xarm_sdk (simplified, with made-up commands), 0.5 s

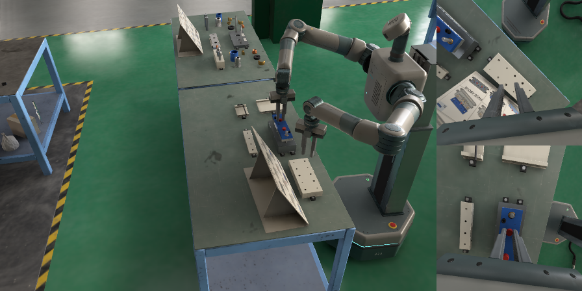R 595 -41 116, 1 0 -100, -100 -5 -1, 18. L 541 312 162, 0 0 -100, -82 57 0, 30. Base. Camera 1010 1671 1360, -3 -78 -63, -100 8 -5
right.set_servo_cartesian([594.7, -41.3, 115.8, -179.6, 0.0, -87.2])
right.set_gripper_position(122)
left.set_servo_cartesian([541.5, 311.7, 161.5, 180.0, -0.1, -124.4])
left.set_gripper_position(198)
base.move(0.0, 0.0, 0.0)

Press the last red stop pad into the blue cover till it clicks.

right.set_servo_cartesian([595.0, -41.3, 114.2, -179.6, -0.1, -87.2])
right.set_gripper_position(0)
left.set_servo_cartesian([542.7, 311.8, 160.8, 179.9, -0.2, -124.4])
base.move(0.0, -0.1, 0.0)
